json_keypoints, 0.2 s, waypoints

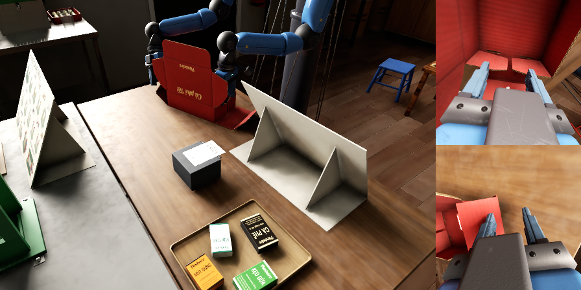R 580 -224 68, 27 47 -84, 32 -87 -39, 51. L 435 91 84, 1 0 -100, -94 -34 -1, 69. Base. Camera 1074 910 676, -46 -63 -63, -81 59 0
{"right": {"points": [547.4, -281.1, 168.5, 568.8, -193.7, 81.6, 591.2, -254.8, 54.3]}, "left": {"points": [434.2, 90.7, 204.0, 393.3, 75.6, 83.6, 477.0, 105.7, 84.3]}, "base": [0.0, 0.0, 0.000]}

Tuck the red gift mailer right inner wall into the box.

{"right": {"points": [527.7, -246.5, 170.6, 550.5, -146.9, 98.3, 571.5, -204.0, 61.3]}, "left": {"points": [431.6, 90.4, 195.0, 389.4, 75.3, 74.9, 474.5, 105.8, 75.2]}, "base": [-0.3, -0.3, 0.000]}
